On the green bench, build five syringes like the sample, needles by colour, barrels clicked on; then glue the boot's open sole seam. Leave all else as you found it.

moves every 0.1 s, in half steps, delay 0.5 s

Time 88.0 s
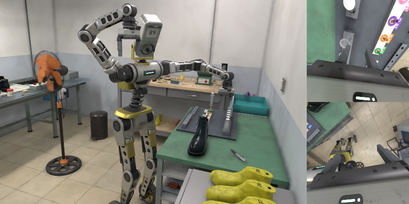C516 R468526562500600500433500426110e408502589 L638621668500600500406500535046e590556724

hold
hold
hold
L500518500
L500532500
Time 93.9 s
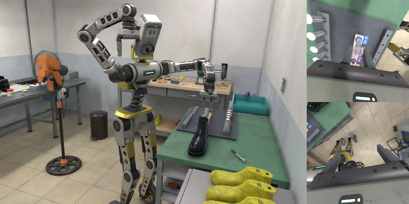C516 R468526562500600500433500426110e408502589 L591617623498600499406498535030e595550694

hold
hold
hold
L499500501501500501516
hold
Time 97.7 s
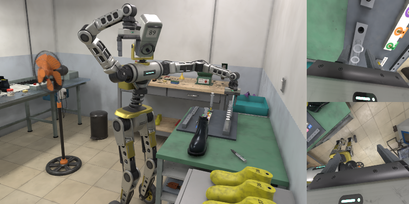C516 R468526562500600500433500426110e408502589 L649622675500600500406500535046e592557718

hold
L501498499500500500475
hold
L500500500
hold
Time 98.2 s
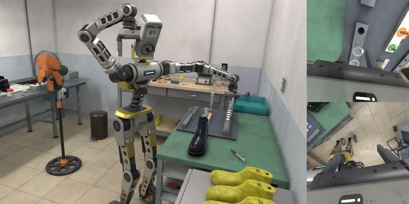C516 R468526562500600500433500426110e408502589 L649627675500600500406500535046e592558718

L499498501
L500488500
L500472500
L500446500
L495428497
L466440477e491474516
L436468458
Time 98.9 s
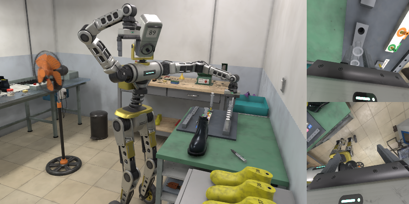C516 R468526562500600500433500426110e408502589 L649626675500600500406500535030e592558718

L418488447
L413496441
L411498440
L411498440
L410498441e504488486
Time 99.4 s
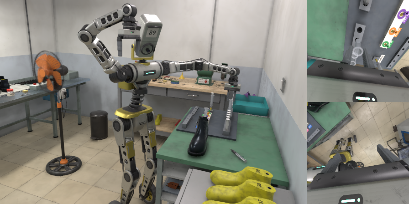C516 R468526562500600500433500426110e408502589 L646613673501600500406501535030e591554720

L410500441
L411498440
L414500443
L426508451
L444514462
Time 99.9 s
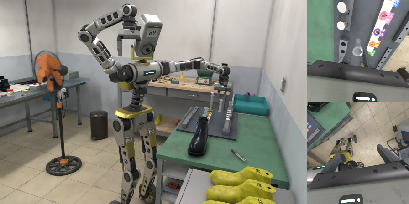C516 R468526562500600500433500426110e408502589 L623611658501600500406501535030e590552722

L470514479
L492510494
L499506501
hold
hold
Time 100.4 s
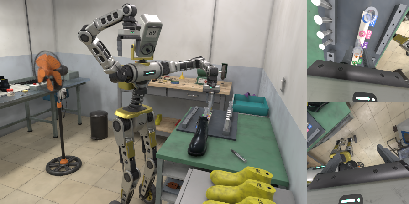C516 R468526562500600500433500426110e408502589 L599612643501600500406501535030e592550714

hold
hold
L503500500
hold
L501502499
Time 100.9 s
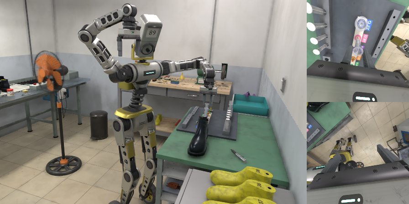C516 R468526562500600500433500426110e408502589 L595614640500600500406500535030e593550712

hold
hold
hold
hold
L500502500
L500504500
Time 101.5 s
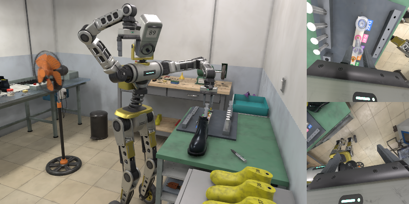C516 R468526562500600500433500426110e408502589 L596614640500600500406500535030e593550712

L500506500
L501506499
L506508497501500504500
L509512498501500507500
L507524499501500504500
L503536500501500501500e502502493
L501536501e502504496
L500530503
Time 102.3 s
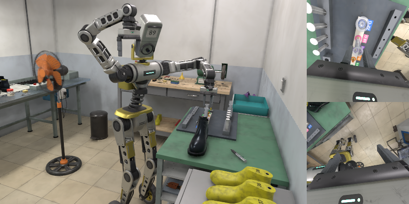C516 R468526562500600500433500426110e408502589 L596615640500600500406500535030e593551711

hold
L498526507
L498514507
L500500506
L500498506
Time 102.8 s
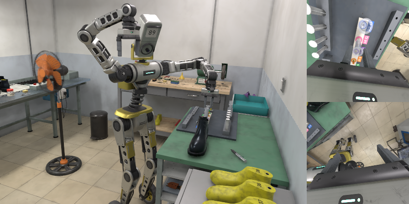C516 R467526562500600500433500426110e408501589 L597617639498600500406498535030e593551710

hold
L499500501
hold
hold
L499500501501500501516
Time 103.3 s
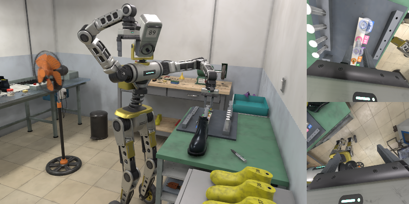C516 R468527562500600500433500426110e408502589 L597617639498600500406498535030e593551710

hold
hold
hold
L501498499
L501480499
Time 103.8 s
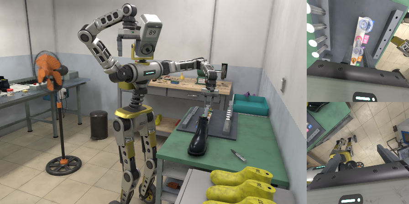C516 R468526562500600500433500426110e408501589 L597617639497600501406497535030e593551710

L505464503
L531472526
L561488550499500499500
L579504567
L581512570
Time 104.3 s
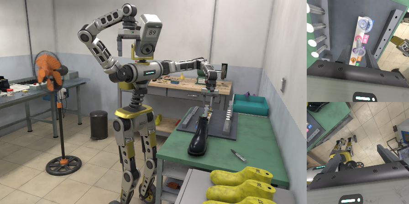C516 R468526562500600500433500426110e408501589 L597616639497600501406496535046e593551710

L583516571500500497500
L584516570e490506528
L585516571
L584516570
L583518571500500497500
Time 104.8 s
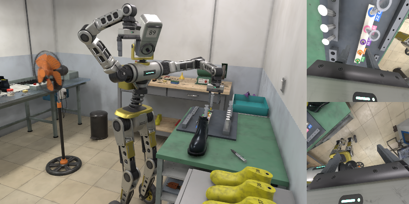C516 R468526562500600500433500426110e408502589 L610612650497600500406497535046e591551718

L584516570
L583514568
L576514564
L554518545500500497500
L531520526
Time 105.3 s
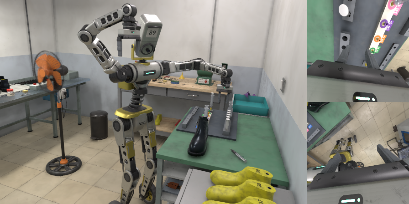C516 R468526562500600500433500426110e408502589 L633617669498600500406498535046e589554725

L512512508
hold
L501500499
hold
hold
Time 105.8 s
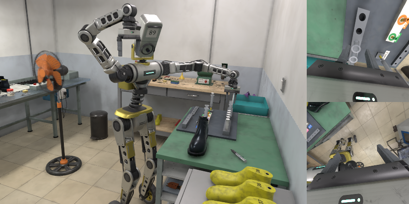C516 R468526562500600500433500426110e408502589 L652621685500600500406500535046e590557722

hold
L500518500
L500532500
L500526500
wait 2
L499500499500500500475
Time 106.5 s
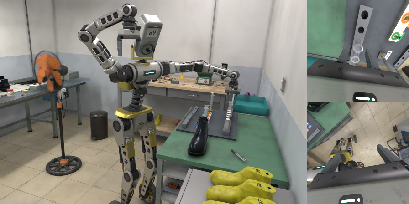C516 R468526562500600500433500426110e408502589 L653622686500600500406500535046e591557721

L500500500
hold
hold
L500498500
L500488500
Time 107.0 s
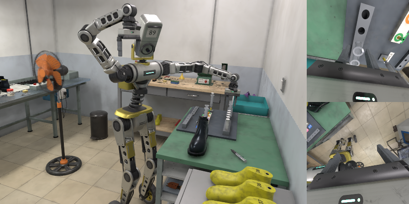C516 R468526562500600500433500426110e408502589 L653627686500600500406500535046e591559721

L500472500
L500444500e496474504
L495426497
L467440481
L438468464
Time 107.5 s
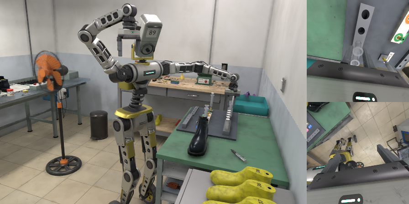C516 R468526562500600500433500426110e408502589 L653626686500600500406500535030e591559721

L420488453
L414496449
L412498447
L415498447
L414500449
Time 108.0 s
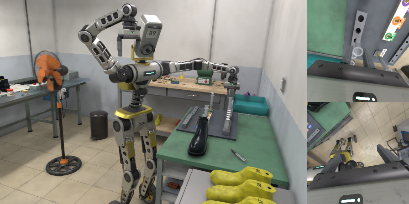C516 R468526562500600500433500426110e409502589 L648612683501600500406501535030e589554723

L414500449
L414500449e505492490
L415500450e506486486
L429508456
L447514467
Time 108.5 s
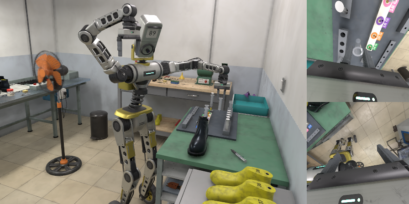C516 R468526562500600500433500426110e409502589 L625611669501600500406501535030e586554730

L471514483
L492510494
hold
hold
hold
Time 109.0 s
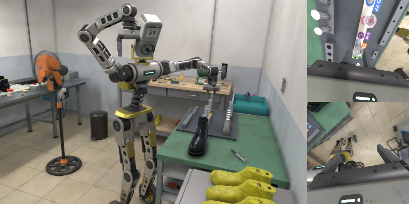C516 R468527562500600500433500426110e408501589 L604612657501600500406501535030e588552727

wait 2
L500504500
L500508500
L500510500
L501508499
L504508499501500504500
L509512498501500507500
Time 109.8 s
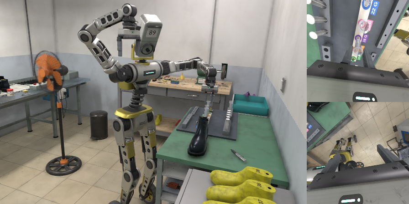C516 R468526562500600500433500426110e408502589 L601614655500600500406500535030e588553726

L507524499
L503536500501500501500
L501538501
L500536506
hold
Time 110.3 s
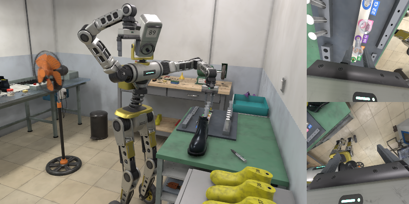C516 R468526562500600500433500426110e408501589 L602615655499600500406499535030e589553725

L498526507
L498512507
L498500507
L497498505
hold
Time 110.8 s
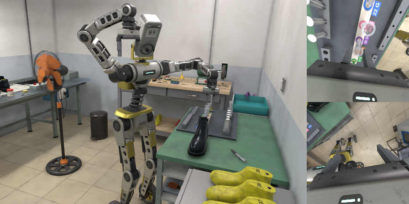C516 R467527562500600500433500426110e408501589 L603617654499600500406499535030e589554724

hold
hold
hold
hold
L497500500503500503516
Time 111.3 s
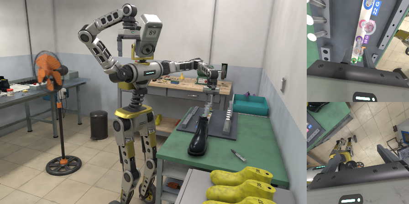C516 R468526562500600500433500426110e408502589 L603617655498600500406498535030e589554725

hold
hold
hold
L500490500
L500470500
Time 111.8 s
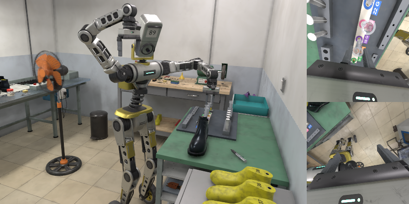C516 R468526562500600500433500426110e408501589 L603617655498600500406498535030e589554725

L518466514
L548480535499500499500
L569496553
L577508562
L582516564e489502521
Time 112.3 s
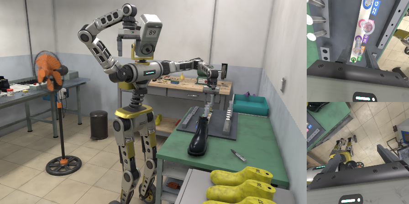C516 R468526562500600500433500426110e408502589 L603615655497600501406497535046e589553724

L582518564500500497500
L582516564
L582516564
L582516564
L582516564500502497500
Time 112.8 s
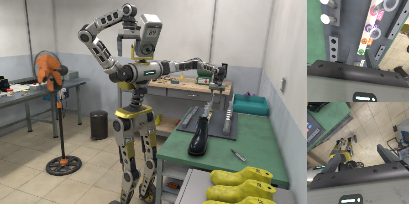C516 R468526562500600500433500426110e408502589 L618613667497600501406497535046e587554730

L580516562
L579516558499500496500
L564516547
L541518531
L519516512
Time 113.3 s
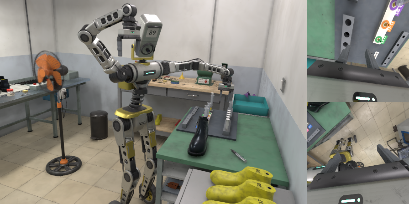C516 R468526562500600500433500426110e408502589 L640617684498600500406498535046e586556731

hold
hold
L500500500
hold
hold
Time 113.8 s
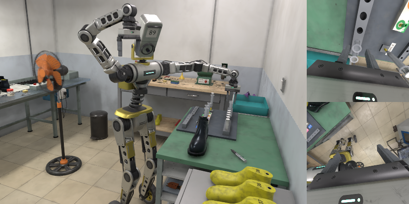C516 R468526562500600500433500426110e408502589 L656622696500600500406500535046e590558724

L500518500
L500532500
L500524500
hold
hold
L500500500500500500475
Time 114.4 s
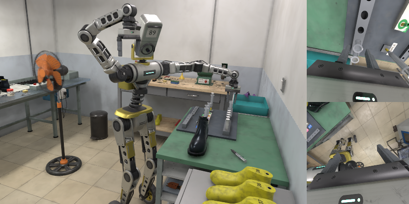C516 R468526562500600500433500426110e408502589 L657623696501600500406501535046e590558723

hold
hold
hold
L499498499
L499488499
L500472500
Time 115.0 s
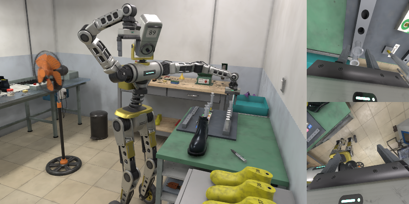C516 R468526562500600500433500426110e408502589 L657627696500600500406500535040e590559722

L500446500
L495428497e494468508
L461442481e484476533
L427466463
L406486452
